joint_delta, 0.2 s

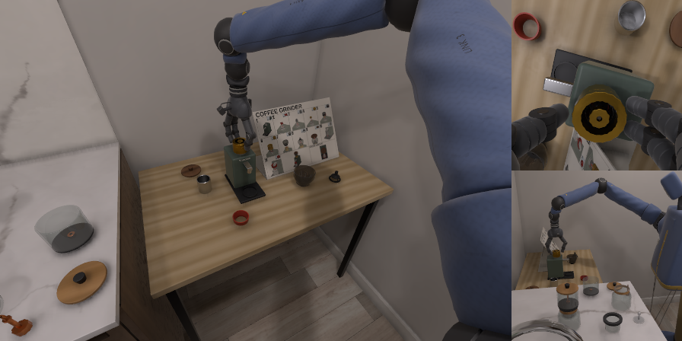R joints 120 27 -123 88 -73 27 127, 864 -194 213, 0 0 -100, 94 34 0, 64, tips 0 -44 177, 15 43 179, -15 43 179. Torso joints 565. Base. Head -17 37. Camera 140 -31 635, 76 -23 -61, -30 -96 0

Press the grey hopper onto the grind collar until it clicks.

R500499500500500500500502t500498500i500501500m500501499 B500500500 E501500
